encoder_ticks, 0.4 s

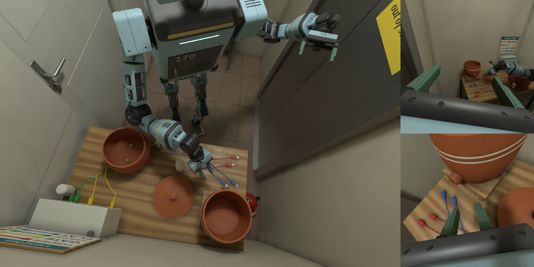R joints 48 17 -39 92 -159 69 20, 600 -105 136, 62 24 -75, 34 -94 -1, 34. L joints -1 48 60 121 122 -70 135, 342 434 484, 72 -69 -7, -69 -70 -19, 110. Torso joints 491. Base. Camera 725 -266 1103, -32 19 -93, 34 94 7
2598,2241,1609,3090,245,2829,2276,34,2032,2598,2733,3429,3431,1252,3585,110,491,0,0,2048

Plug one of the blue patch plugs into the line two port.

2639,2152,1554,2870,271,2663,2179,34,2033,2598,2734,3429,3432,1252,3585,110,491,0,0,2048
